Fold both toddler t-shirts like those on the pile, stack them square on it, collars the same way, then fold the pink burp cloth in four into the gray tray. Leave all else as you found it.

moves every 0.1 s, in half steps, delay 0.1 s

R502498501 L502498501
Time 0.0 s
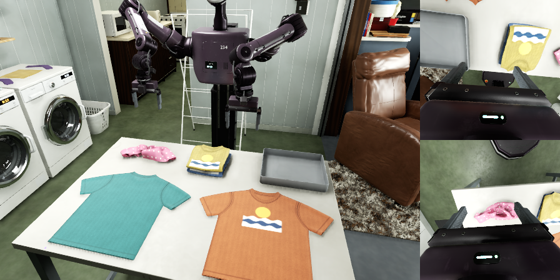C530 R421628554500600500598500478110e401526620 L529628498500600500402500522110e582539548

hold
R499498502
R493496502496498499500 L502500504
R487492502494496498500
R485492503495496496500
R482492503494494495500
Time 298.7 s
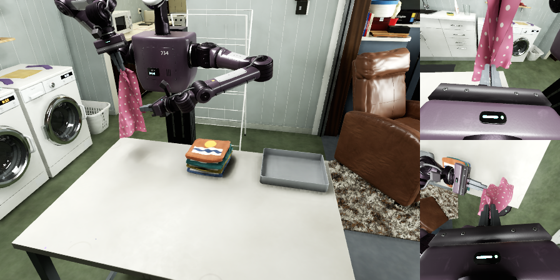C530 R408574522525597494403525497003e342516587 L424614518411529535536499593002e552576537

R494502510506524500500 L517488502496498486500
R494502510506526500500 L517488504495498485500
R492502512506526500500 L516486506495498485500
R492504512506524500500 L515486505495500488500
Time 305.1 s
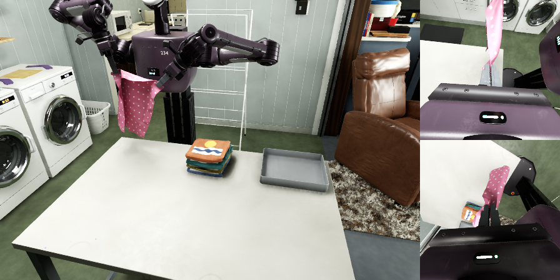C530 R398580533522598495478510597003e331524592 L443589523432571515521501598002e556560545

R496502510504520501500 L499488510495500475500
R496502510504520498500e501496511 L501488508494500474500
R495502509504522498500e503492518 L501486508494500474500
R496502510506522500500e502494510 L499486510494500474500
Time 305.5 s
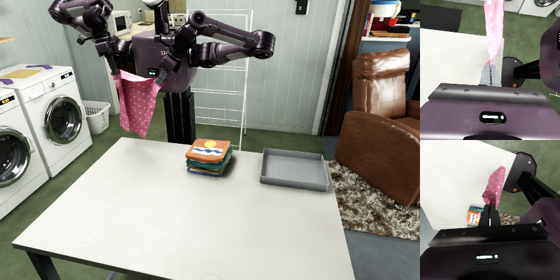C530 R397580535521598495493506600003e331523595 L443587525447584512521500598002e548550538

R496502510506520500500 L499486510493500475500e454440486
R495502509504520498500 L501486508494500476500e457434500
R498500509503520500500 L502488507496500478500e457434507
R498500509503518500500 L502488507496500478500e460440510
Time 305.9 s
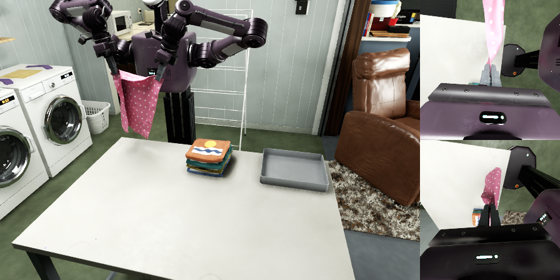C530 R396581536521598495509503600003e330524596 L443584526464593508521500598002e539537537

R498502509503516500500 L502488507496500480500e461444514
R499502507503514500500 L502490507496500483500e466452515
R500500506503510500500 L502492507496500486500e470462514
L502494504
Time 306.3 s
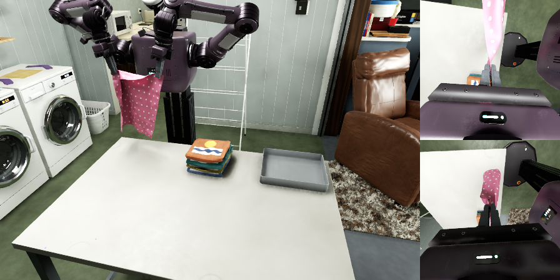C530 R395581538520598495521501598003e329525596 L443582527477597505521500598002e531526541

R500498503500502500500
L502500501500500500500
hold
hold
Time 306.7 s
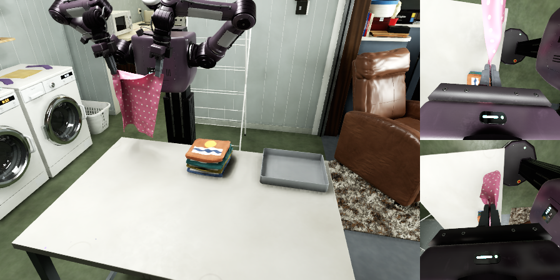C530 R395581538520598495522500598003e329525596 L443582527479598504521500598002e531525541

hold
hold
hold
R502500501
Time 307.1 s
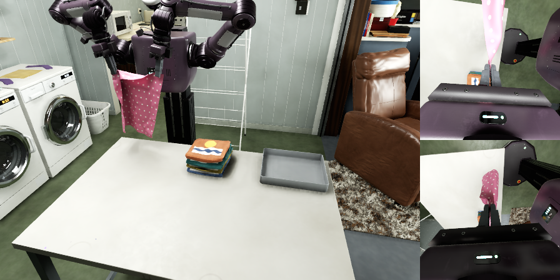C530 R395581538520598495522500598003e329525596 L443582527479598504521500598002e531525541

R503500500 L503500503
hold
hold
L502498501
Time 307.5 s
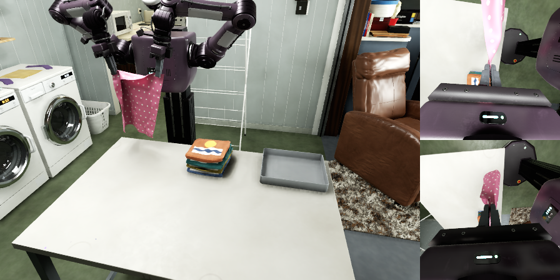C530 R396582537520598495522500598003e329525596 L443582527479598504521500598002e531526541

hold
hold
hold
hold
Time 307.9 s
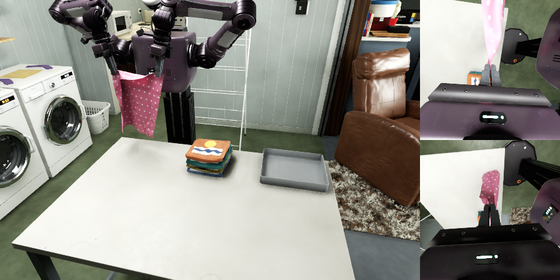C530 R396582537520598495522500598003e329525596 L443582527479598504521500598002e531526541

hold
hold
hold
hold
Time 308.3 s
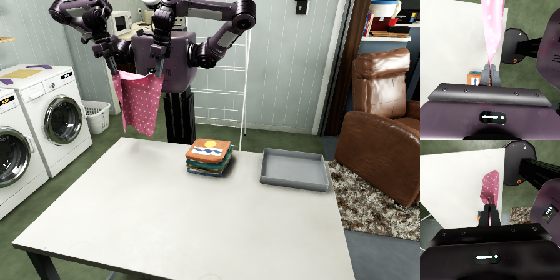C530 R396582537520598495522500598003e329525596 L443582527479598504521500598002e531526541

R499502492 L499500492498500499500
R497504479497500500500 L496500480496500499500e488486505
R494506471494500500500 L494500471496500499500e487480512
R493506468494500500500 L491500468494500500500e484478515
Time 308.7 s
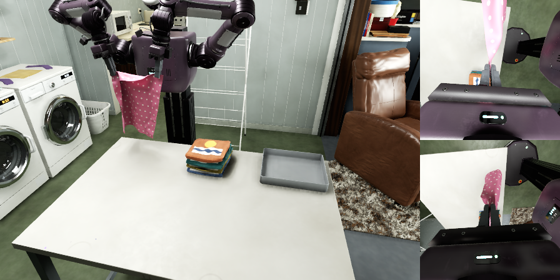C530 R395583533520598494522502598003e330525594 L442582523480598503521502598002e529523542

R493506465494500500500 L490500465493500499500e483478514
R493506465494500500500 L492498464493500499500e479484506
R492506461494500500500 L493498459493498499500e478490494
R491506455493500502500 L490500457493498499500e477492490
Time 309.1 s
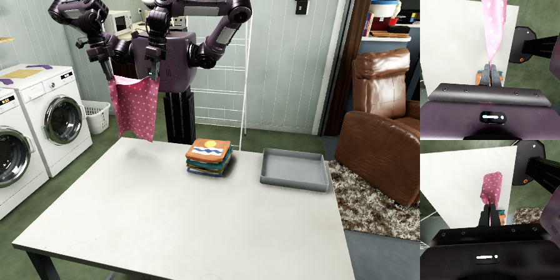C530 R393584523520597489522506597003e331524591 L440582513481598497521507598002e525519544

R491508452492500501500 L490502454493500499500e474494491
R491510452492500501500 L491502452493500499500e472494492
R491508452492500501500 L488498450492500501500
R489508451492500501500 L488498450490500499500
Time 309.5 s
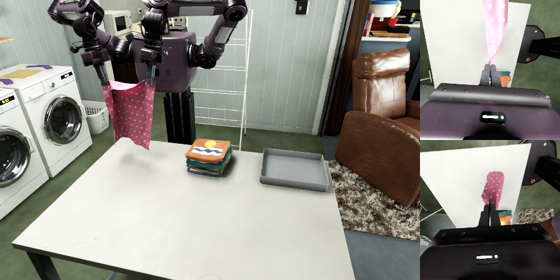C530 R391586513519597485521511597003e333524586 L438582503482598493521511597002e520518542

R489508448492500501500 L488500450491498498500
R491510447492500501500 L486500449491498498500
R491510447492500501500e514498475 L488500447490500499500
R489510445492500501500 L489500445490500499500
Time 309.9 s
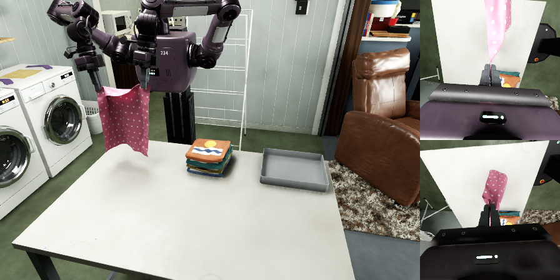C530 R388589501519596479521517596003e335525581 L435582491483598486521517596002e513517539

R491508447492500501500 L488500447490500499500
R491508447492502501500 L488500447490500499500
R489508445492502501500 L488498447493500499500
R489510445490500502500 L488498447493498499500
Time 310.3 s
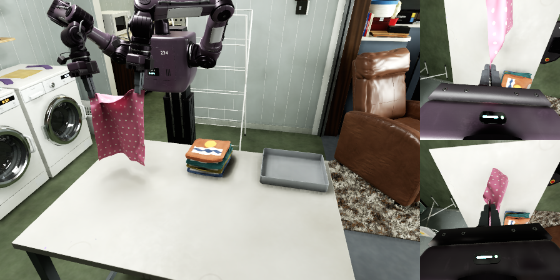C530 R385591487518595473521523595003e338526575 L431583477484597480521523595002e506518536

R489510448490500502500 L488498447490498499500
R491508450492500501500 L489500448490500499500
R491506452492500501500e518506473 L491500452491500498500
R491506452492500501500e518506476 L490498454491500498500
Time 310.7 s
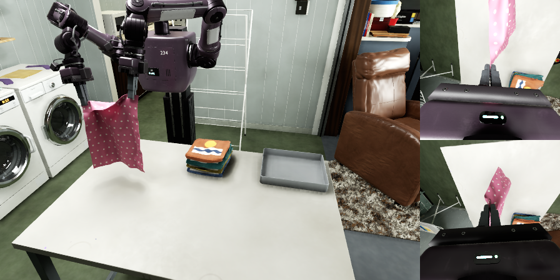C530 R383593477518593468521528594003e340527570 L429583466486596475521528594002e498519534

R491508455492500501500e516508472 L490498454492498501500
R493508457493500499500 L490498457492498501500
R493506459494500500500 L493500459493500499500
R493506462493500502500 L492500461493500499500
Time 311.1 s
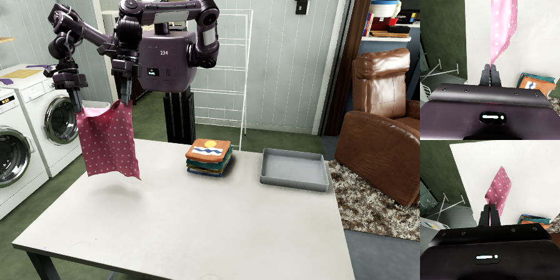C530 R381595467518592464521532592003e343529565 L427583456486594470521533592002e491521532

R493504465 L493498465494500500500
R493504468494500500500 L494498471494500500500
R495504472494500500500 L494498474494500500500
R497502476494500500500 L496500478496500499500
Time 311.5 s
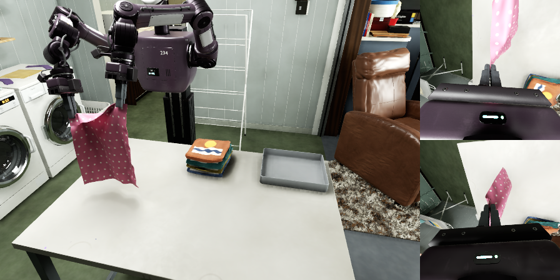C530 R379597458517590460520536591003e346531561 L424583448487593466521536591002e486523530

L499498489
R500500500 L501498498
R502498504 L503498503
hold
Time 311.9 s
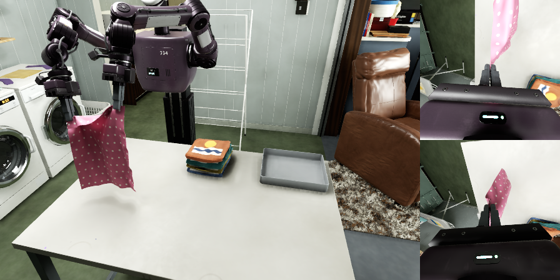C530 R379597457517590459520537591003e346532560 L424583447487593465521537591002e484524530

hold
hold
hold
hold
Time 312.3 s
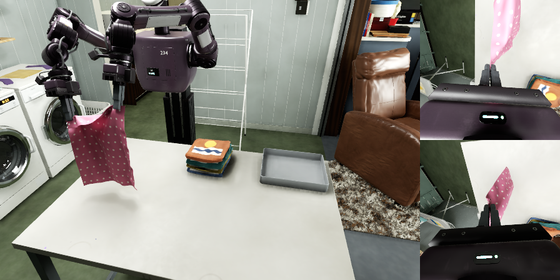C530 R379597457517590459520537591003e346532560 L424583446487593465521537591002e484524530

hold
hold
hold
hold
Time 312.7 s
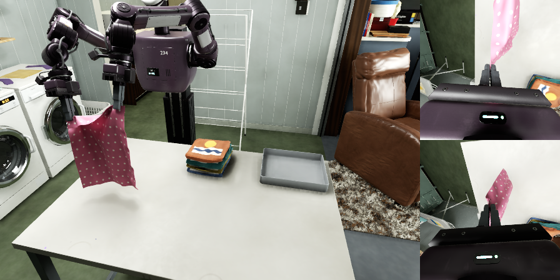C530 R379597457517590459520537591003e346532560 L424583447487593465521537591002e484524530

hold
hold
hold
hold
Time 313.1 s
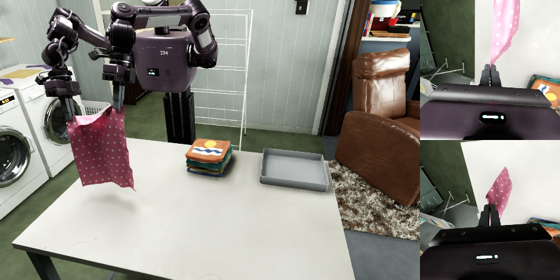C530 R379597457517590459520537591003e346532560 L424583447487593465521537591002e484524530

hold
hold
hold
hold
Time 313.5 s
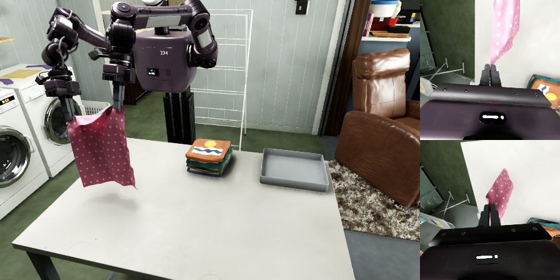C530 R379597457517590459520537591003e346532560 L424583447487593465521537591002e484524530

hold
hold
hold
hold
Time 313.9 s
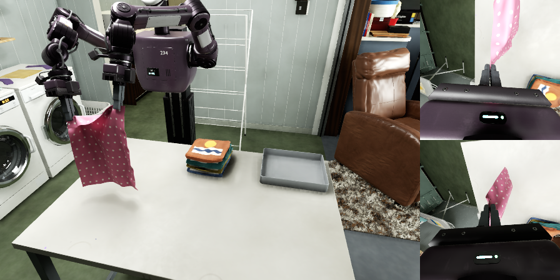C530 R379597457517590459520537591003e346532560 L424583447487593465521537591002e484524530

hold
hold
hold
hold
R502508504 L503510505
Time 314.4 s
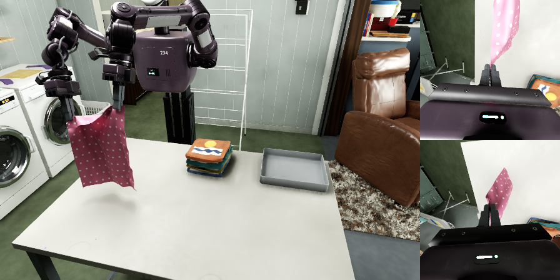C530 R379597457517590459520537591003e346532560 L424583447487593465521537591002e484524530

R503520505 L503522508499498502500
R505526510 L504528511
R505526512 L507528514
R504526517 L507526517
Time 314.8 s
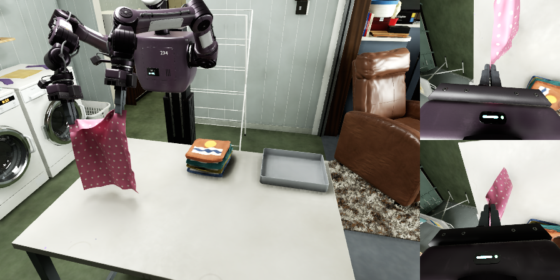C530 R380602458517590459520537591003e344534560 L425589448487593465520538591002e488525528

R504528520 L506526521
R506528524e492506503 L507530525
R508530528 L508530531
R510530535 L510530538
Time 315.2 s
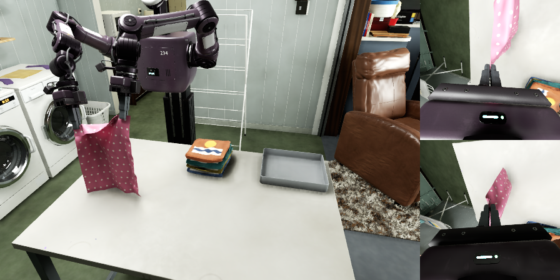C530 R380609463517590459521537590003e340535562 L426595453487593465520538591002e494526527

R511532542 L512532545
R512532545 L511534549
R510534546 L512534550
R510534543 L513536549
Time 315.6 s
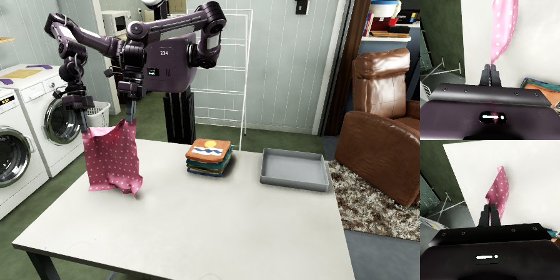C530 R383618473517590459521537590003e335538565 L428604464487592464520538590002e501527527

R510536543500500503500 L512538547
R512538545e490506505 L512538547e517506499
R512540545 L513540549
R510538546502500501500 L514540551
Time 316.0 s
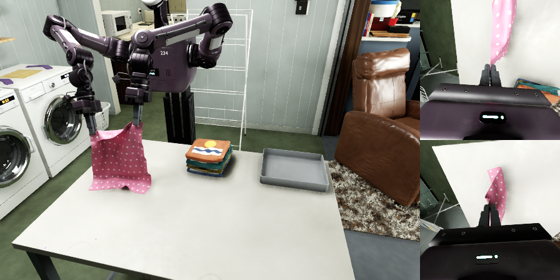C530 R385625481516590459520538590003e331540568 L430612473487592464520538591002e507528527

R512540547 L512542553
R512542547e483528501 L512542553
R510542546500502503500e482532500 L514542551
R509540545 L512542550
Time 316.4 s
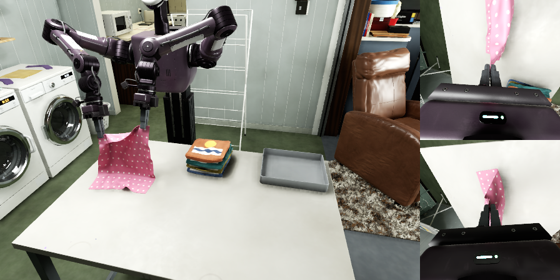C530 R387635491515590460520537591003e328545569 L433621484487592464520538591002e510531526

R511538542e489528498 L512542550
R511538542500500503500e488534495 L513542549
R510538540e492530493 L512542547
R510540540502500501500 L512542547
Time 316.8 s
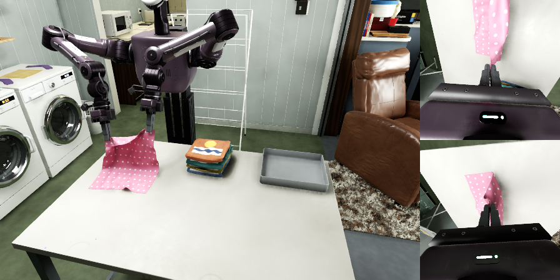C530 R389644500513591460520537591003e325551569 L435631495487593464520538591002e511533524

R510540540502502501500 L512544547e492510491
R510538540502502504500 L512544547502500501500e491512489
R508538539 L512542547e491516486
R510538538502500501500 L512542547502502501500e488518487
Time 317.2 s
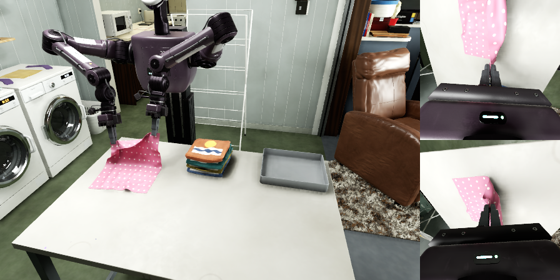C530 R391653508511591461520537591003e325554567 L437641505486593465519537591002e509536522

R510536535502502501500e498530490 L510542546
R510534535e497538492 L510540543
R508532533500500503500e501532490 L510538540502500501500
R508528531502500504500 L510538540
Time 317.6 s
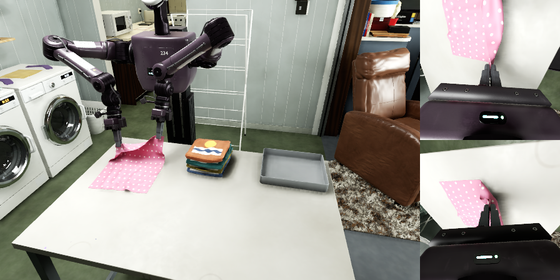C530 R392661516510592462520536591003e324561566 L439650514485593466520536591002e505540519

R506526529 L511536539
R506528529502502501500 L510536538502500501500
R508528528502502501500 L510536538
R508526528502500501500e501524493 L508534536
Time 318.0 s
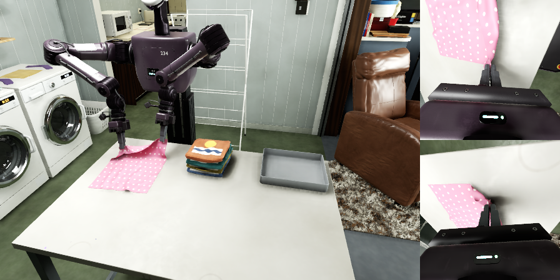C530 R394668522508593463520535591003e325564563 L442659523485593467520536591002e501546516

R507520525502500501500e496532499 L507532532502500501500
R504516522e498526496 L506530529
R504512520500500503500e502518491 L508526528
R507504517500500503500 L506522524500502500500
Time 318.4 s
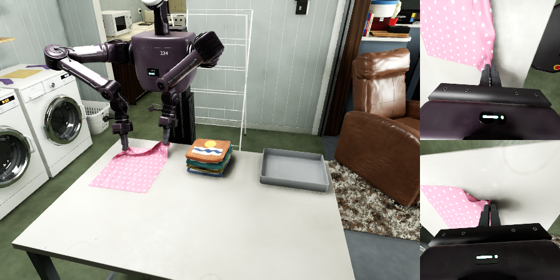C530 R395671527506593464520535592003e325570563 L443665529484593468520535592002e496551513

R505502515502502501500 L506520521
R504502514 L507518519
R504500514500500503500 L504514517e498526493
R504500511 L503512515e504530493
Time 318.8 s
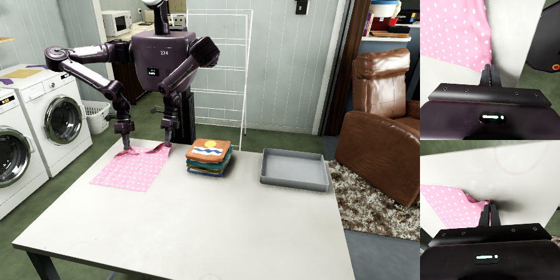C530 R395672529505593464520534592003e326570561 L444669533484593468521535591002e493556512

R505500510 L504510511e508526494
L503506508e507518495
R500498503 Le504506498
hold
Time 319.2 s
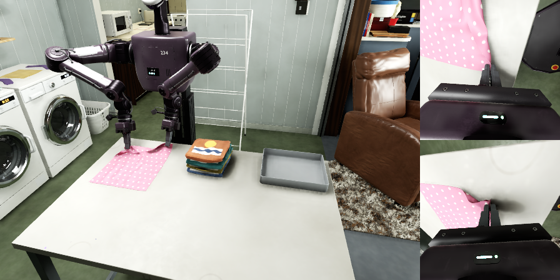C530 R396672530505593464520534592003e327570561 L444671534484593468520535591002e493560511

hold
hold
hold
R502500507500500500511
R501500511500500500523
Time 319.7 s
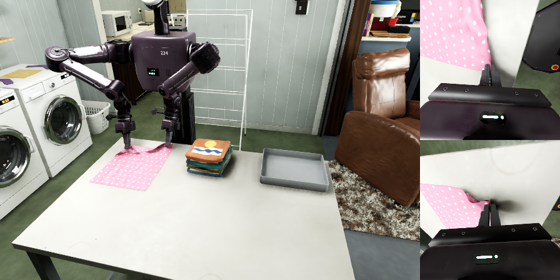C530 R396672531505593464520534592003e326570561 L444671534484593468520535591002e493560511

R500498516
R500498518502500501531
R500498521506500500500
R502496523511500496500
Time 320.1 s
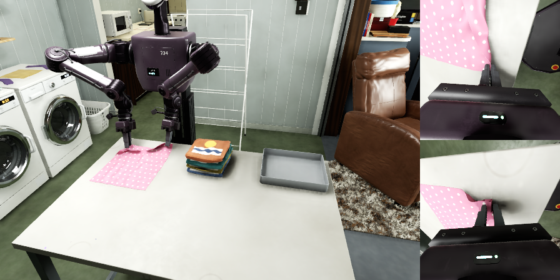C530 R395672535505594466520532592028e326571562 L444671534484593468520535591002e493560511

R501496527514500496500
R499496531515500497500
R500496534515500497500
R501494533514500496500e494488510
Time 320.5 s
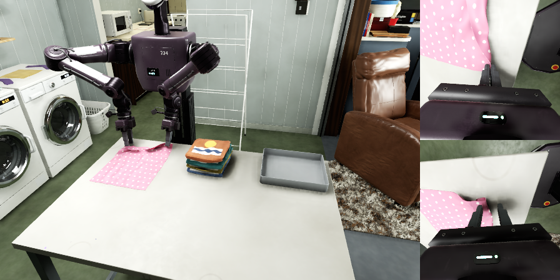C530 R395671542508597478521520596034e324570564 L444671534484593468520535591002e493560511

R499490531513500498500e495486509
R499482528513500498500
R499472523515500497500
R500466516514500496500
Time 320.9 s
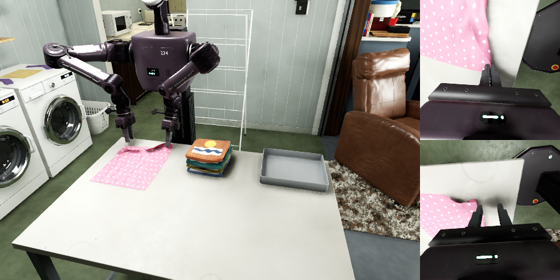C530 R394667547510599487521511597034e322566567 L444671534484593468520535591002e493560511

R502476510508500499500
R502490504
R502498501500500500500
hold
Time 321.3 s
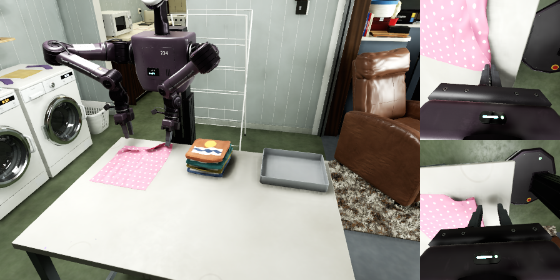C530 R394664547510599491521507597034e322565568 L444671534484593468520535591002e493560511

hold
R504496490513500501500
R505490476525500498500
R506490468530500496500
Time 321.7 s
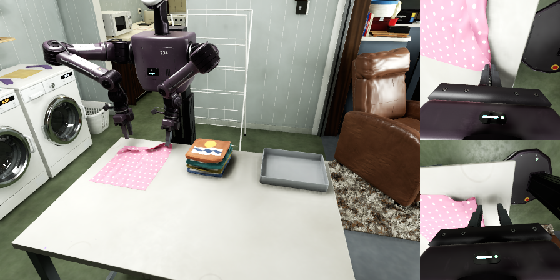C530 R395663545511599500522498598034e324564565 L444671534484593468520535591002e493560511

R504492471531498498497
R501494474530498499500
R504496474528500498500
R503498476528500498500
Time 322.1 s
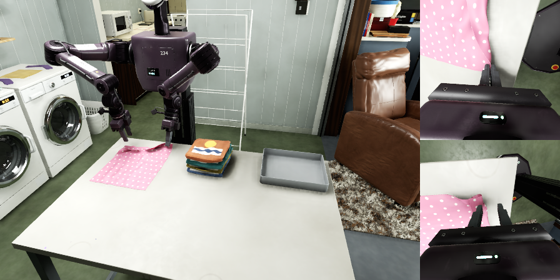C530 R395662538512597523521475595034e330563558 L444671534484593468520535591002e493560511

R503498476528500498500e545500457
R503500476528498498500
R504504474527498497497
R503508476527498497500
